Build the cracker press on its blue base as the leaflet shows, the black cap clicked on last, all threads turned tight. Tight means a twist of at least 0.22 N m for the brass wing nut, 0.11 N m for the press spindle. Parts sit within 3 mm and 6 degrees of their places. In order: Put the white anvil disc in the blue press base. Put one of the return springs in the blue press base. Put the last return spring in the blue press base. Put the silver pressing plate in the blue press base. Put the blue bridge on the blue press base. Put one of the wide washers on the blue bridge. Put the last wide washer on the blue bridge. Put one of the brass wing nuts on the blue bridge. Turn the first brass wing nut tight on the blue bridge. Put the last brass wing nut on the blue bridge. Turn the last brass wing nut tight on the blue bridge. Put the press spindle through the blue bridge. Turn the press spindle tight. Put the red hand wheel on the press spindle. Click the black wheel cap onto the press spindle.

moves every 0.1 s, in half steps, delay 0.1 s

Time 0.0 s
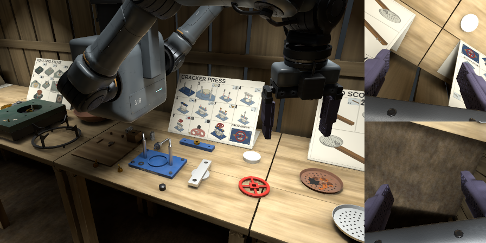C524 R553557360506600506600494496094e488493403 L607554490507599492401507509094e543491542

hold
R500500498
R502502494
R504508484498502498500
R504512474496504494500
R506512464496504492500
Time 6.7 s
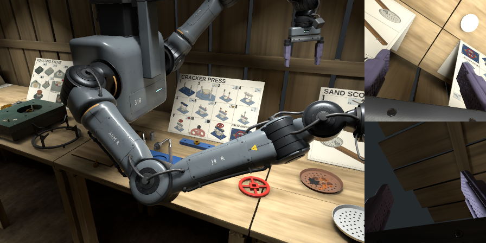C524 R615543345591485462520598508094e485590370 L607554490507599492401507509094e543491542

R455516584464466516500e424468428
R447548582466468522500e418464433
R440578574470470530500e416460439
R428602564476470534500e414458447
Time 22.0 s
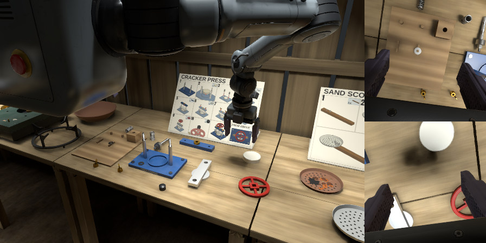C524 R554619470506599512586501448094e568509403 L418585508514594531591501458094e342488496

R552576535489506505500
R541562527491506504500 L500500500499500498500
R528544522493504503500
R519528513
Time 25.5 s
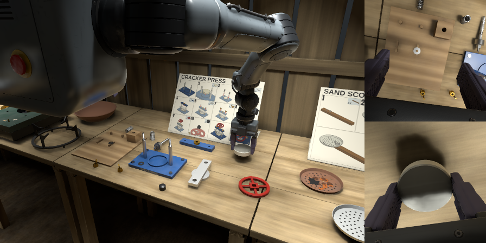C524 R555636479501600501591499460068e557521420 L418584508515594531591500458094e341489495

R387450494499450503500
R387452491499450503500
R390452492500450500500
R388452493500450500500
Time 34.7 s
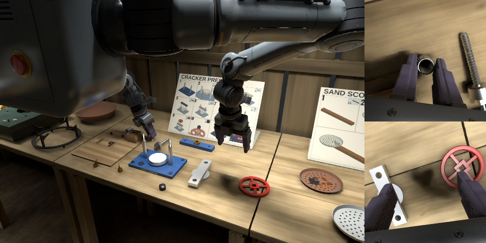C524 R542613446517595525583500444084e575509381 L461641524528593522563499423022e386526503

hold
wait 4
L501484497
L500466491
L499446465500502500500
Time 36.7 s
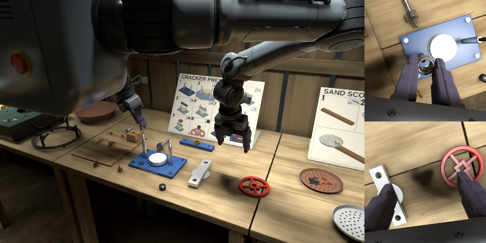C524 R542613446517595525583500444084e575509381 L459606479529593521559500419022e387506506

L502504499
hold
L500500500
L500500500
L498508501
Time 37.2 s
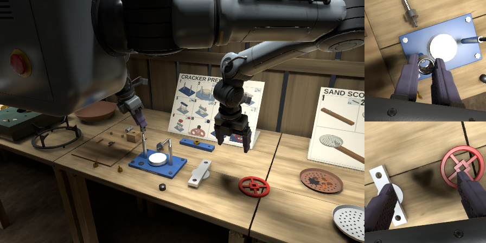C524 R542613446517595525583500444084e575509381 L459606479529593521559500419022e387507506

L497518499497500499500
L497528499
L500534500
L500540500
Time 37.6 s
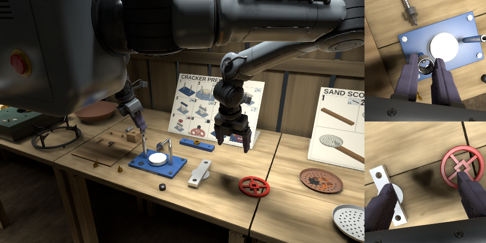C524 R542613446517595525583500444084e575509381 L458610479529594520559499419022e386509506

L500542500e505524497
L500550500e505528497
L498564501e503538496
L498574496
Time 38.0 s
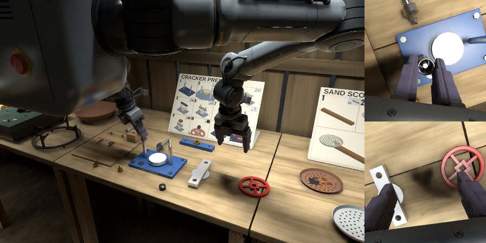C524 R542613446517595525583500444084e575509381 L459619479529593521559499419022e387515505

L499568498
L499554498
L497536499
L497524499
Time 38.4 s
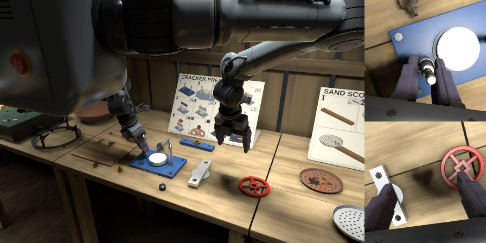C524 R542613446517595525583500444084e575509381 L459634479529593520559499419022e388525503

L499516498
hold
L499502498
hold
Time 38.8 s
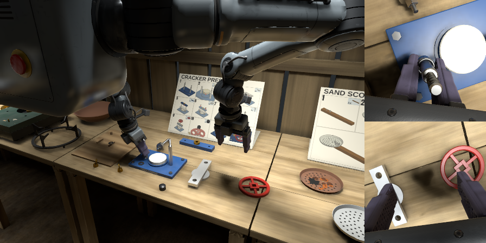C524 R542613446517595525583500444084e575509381 L459638479529593520559499419022e388527503

hold
L499500498500502500514
hold
hold
hold
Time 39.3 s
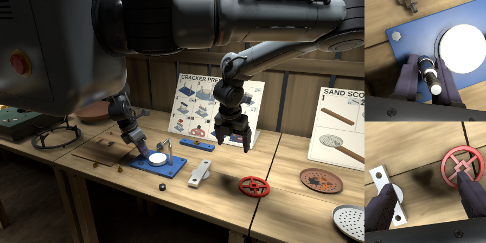C524 R542613446517595525583500444084e575509381 L459638479530593520558499418030e388527503

hold
hold
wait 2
L500482500500498500518
L500460500
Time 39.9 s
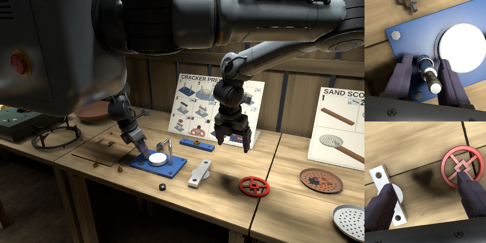C524 R542613446517595525583500444084e575509381 L459638479530593520558499418036e388527503

L500428500
L499402503e493434512
L492392517499498503500e487422510
L484402536497494504500e469422510
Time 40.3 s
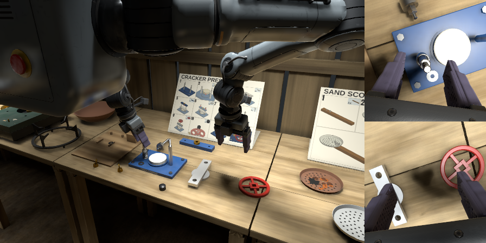C524 R542613446517595525583500444084e575509381 L458623479530593520559499419054e386518505

L471450569497486504500
L460502598495480504500
L456532609494478505500
L455538612495476504500
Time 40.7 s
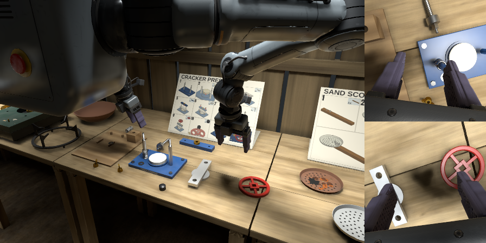C524 R542613446517595525583500444084e575509381 L452611493525595521566499425054e376508506

L454542610495476504500
L453542608495478504500
L454540610497478504500e486514498
L456540609497478504500e502516499
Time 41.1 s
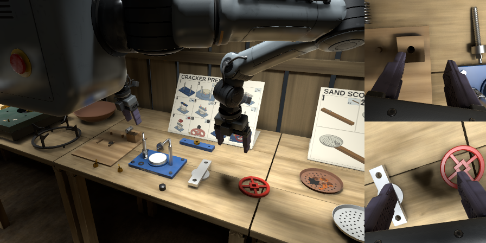C524 R542613446517595525583500444084e575509381 L442620518518596521579498438054e367511505

L457542606499478503500e511524499
L459544601499478503500e520526500
L469546574499484503500e522530499
L480544547501490502500
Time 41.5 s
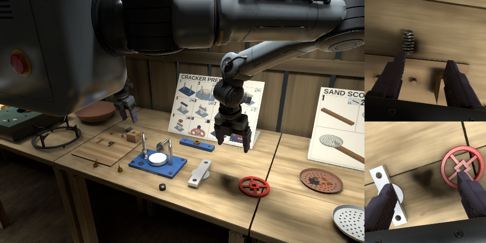C524 R542613446517595525583500444084e575509381 L432630542512597521588499453054e369516505

L491534519
L499520507
L501510502
hold
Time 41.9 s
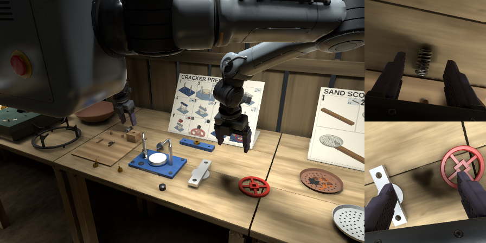C524 R542613446517595525583500444084e575509381 L429638548510597522590500456054e373521504

hold
L503510505500500500490
L503522512
L505530511500502500500
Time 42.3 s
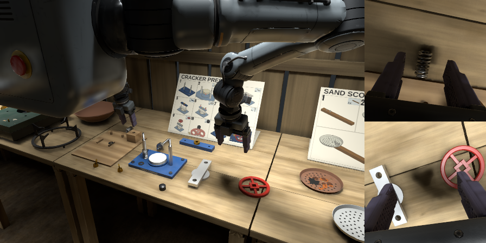C524 R542613446517595525583500444084e575509381 L429639549510597522590500456054e374522504

L504532509
L503528505
L502518504
L501510502
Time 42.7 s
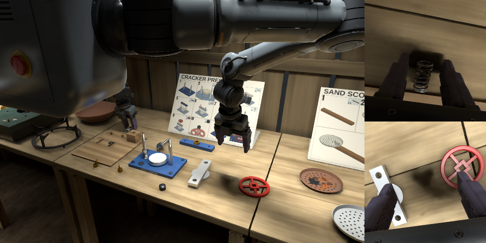C524 R542613446517595525583500444084e575509381 L430645551511597522590500456044e378527503

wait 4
L500498500500500500460
L500500500500500500460
L500500500500500500460
L500500500
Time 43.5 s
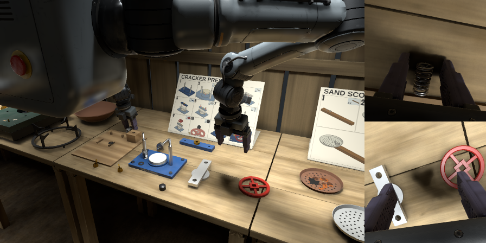C524 R542613446517595525583500444084e575509381 L430647551511597522590500456044e378528503

hold
L500500500500500500467
L500500500
hold
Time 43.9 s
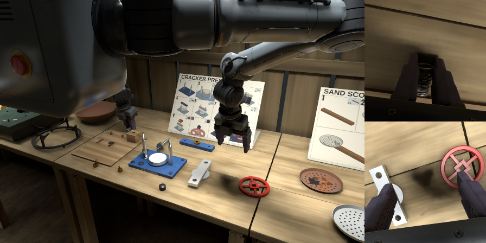C524 R542613446517595525583500444084e575509381 L430647551511597522590500456021e378528503

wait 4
R487494501505496502476 L500484500
R469488505513490505500 L502466499499498498500
R444476513525480510500 L508440489499494494500
R424464516535472513500 L518424472498486490500
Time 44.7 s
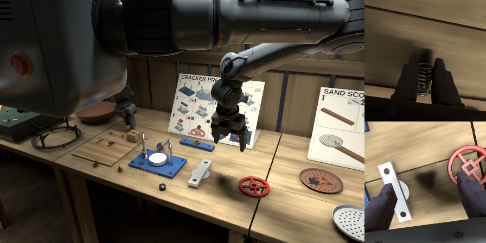C524 R537611447513594532586506449082e575510378 L431641550512597522590499457021e377526504

R408456516544466513500 L534428446494474478500e445462501
R398452519548464513500 L553440424491462467500e440482495
R398448517551468509500 L560448410488458461500e440498490
R400446518554470508500e488544450 L563452409485456458500
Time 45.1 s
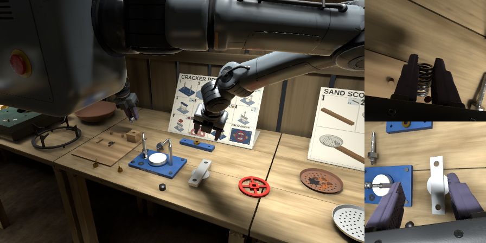C524 R516601450492579561594527478060e575513362 L440626537525594522596479479021e365518504

R407446517555472505500e489554476 L560454412481458460500
R410446516554476501500 L558456416480462463500
R414450523553480500500 L559456415480462461500
R419460529548484499500 L562454411476462458500
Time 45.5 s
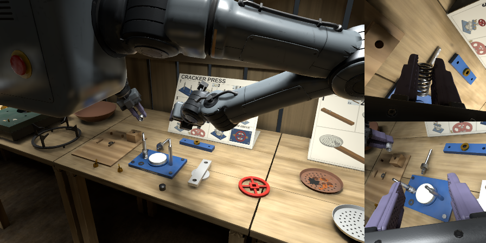C524 R495589454476550583594532508060e573523358 L454615518546586521586451513021e355521501

R440480537533490500500 L561452409472462460500
R464500541516496501500 L561450409471464461500e493528490
R483508534 L560452412470466459500e498530490
R492508521502500499500 L557454414469468462500
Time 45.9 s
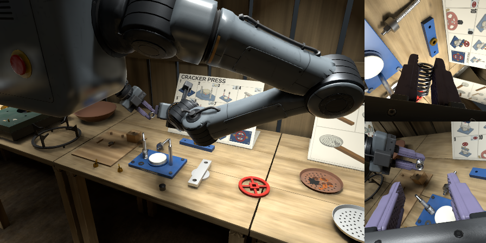C524 R484586462470532590593529520060e570537370 L468605498565573521559435547021e351528498

R497504508 L546462428472476469500
L534472449480484476500
L520482468487490486500
L513490481492496493500
